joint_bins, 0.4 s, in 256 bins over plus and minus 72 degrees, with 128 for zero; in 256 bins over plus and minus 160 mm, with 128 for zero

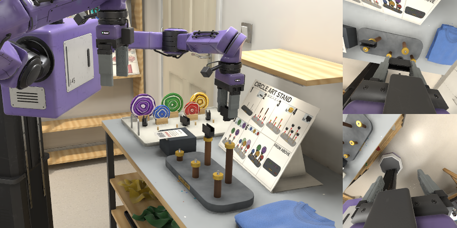R joints 153 70 61 128 78 130 -170, 336 -255 429, 0 0 -100, 0 -100 0, 94. L joints 86 21 100 74 -53 -121 131, 572 74 260, -2 0 -100, 59 -81 -1, 55. Torso joints 816. Base. Camera 707 -1243 665, -22 93 -30, 97 23 0

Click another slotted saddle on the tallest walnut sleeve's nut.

128 128 128 128 128 128 128 255 128 124 127 123 126 131 124 123 127 128 128 128
